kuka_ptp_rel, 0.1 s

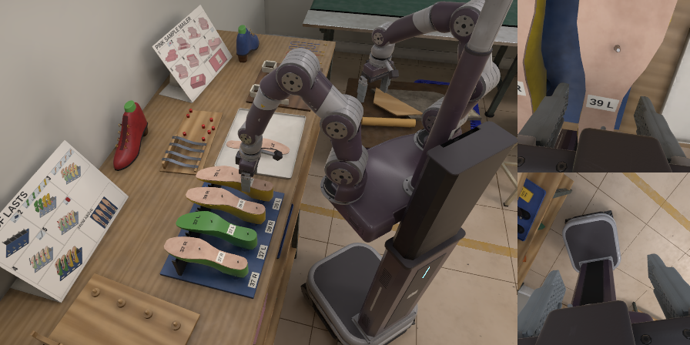R joints -11 -14 26 114 0 54 11, 322 -135 1110, 0 0 -100, 0 -100 0, 94. L joints 39 12 23 122 -3 18 10, 300 386 970, 5 7 -100, 72 -70 -1, 75. Torso joints 739. Base. Camera -467 724 1946, 60 -29 -75, -48 -88 -4

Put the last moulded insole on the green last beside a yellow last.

L: PTP_REL {A1 0.03, A2 -0.74, A3 -0.57, A4 0.21, A5 0.19, A6 1.09, A7 -0.23}
